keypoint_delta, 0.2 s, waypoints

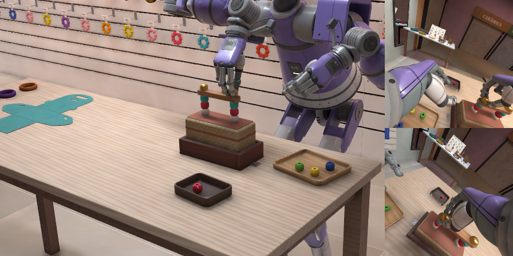R 81 532 1631, 1 100 1, -53 1 -85, 14, tips 14 32 124, 24 62 125, 6 59 125, -10 42 56. L 220 510 1557, -78 57 25, 30 0 95, 22, tips 15 -21 124, 15 -73 125, 6 -43 74, -10 -40 66. Base. Camera 736, -2 36 93, 100 5 0

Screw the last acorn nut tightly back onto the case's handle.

R501500499499500480500500518t502515496i498492498m500495498r500500500 L500500500t500500500i500501500m500500500r500500500 B500500500
